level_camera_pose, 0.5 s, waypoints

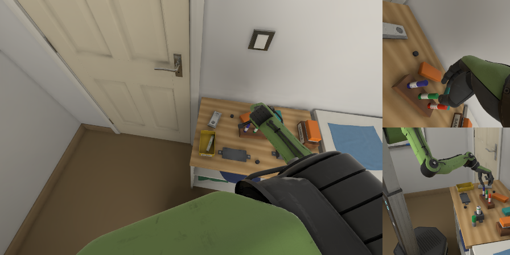R 323 675 431, 43 90 -1, 0 1 100, 26, tips 15 26 124, 24 67 125, 7 67 125, -10 40 66. Camera 814, 0 87 50, 100 0 0
R581669358543590499500501600026t500500500i500500500m500500500r500500500

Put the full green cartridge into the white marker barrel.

R586671360533594490529500596026r500500499
